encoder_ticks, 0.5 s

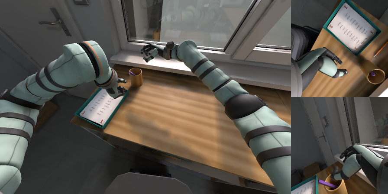R joints 85 27 -40 60 120 -48 29, 685 82 181, -27 86 -43, 91 37 17, 19, tips 14 18 91, 14 61 92, 5 37 61. L joints 77 57 -35 130 123 -132 -72, 505 139 153, 80 -28 -54, 51 -18 84, 11, tips 12 -23 105, 13 -55 105, 6 -36 63. Torso joints 120. Base. Head 6 36. Camera 236 10 451, 59 9 -80, 10 -99 -3
3011,2359,1596,2731,3410,1506,2380,19,14,18,91,14,61,92,5,37,61,2923,2693,1646,3524,3452,543,1234,11,12,-23,105,13,-55,105,6,-36,63,120,0,0,2048,2118,2457

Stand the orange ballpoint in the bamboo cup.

3021,2373,1603,2733,3422,1487,2392,19,14,17,91,14,61,92,5,37,63,2923,2693,1646,3524,3452,542,1234,11,12,-23,105,13,-57,105,6,-37,62,120,0,0,2048,2118,2457
